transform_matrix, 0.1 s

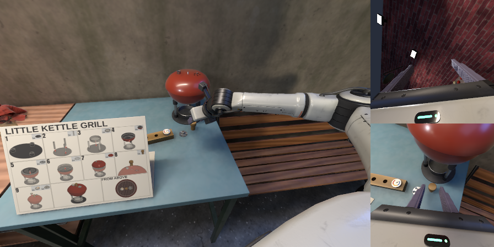R 610 -330 79, 64 -4 -77, -7 -100 0, 48. L 183 701 653, 13 97 22, 61 10 -79, 128. Base. Head -27 40. Camera 145 -38 516, 68 -35 -64, -45 -89 0
right matrix: 0.763 -0.070 0.643 0.610 -0.056 -0.998 -0.043 -0.330 0.644 -0.003 -0.765 0.079; gripper: 0.048
left matrix: 0.785 0.606 0.130 0.183 -0.235 0.096 0.967 0.701 0.574 -0.790 0.217 0.653; gripper: 0.128
base: 0.000 0.000 0.000
head: -0.471 0.698

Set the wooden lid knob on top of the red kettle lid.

right matrix: 0.762 -0.070 0.644 0.623 -0.056 -0.998 -0.043 -0.332 0.645 -0.003 -0.764 0.063
left matrix: 0.785 0.606 0.131 0.183 -0.235 0.096 0.967 0.701 0.574 -0.790 0.217 0.653
head: -0.473 0.698
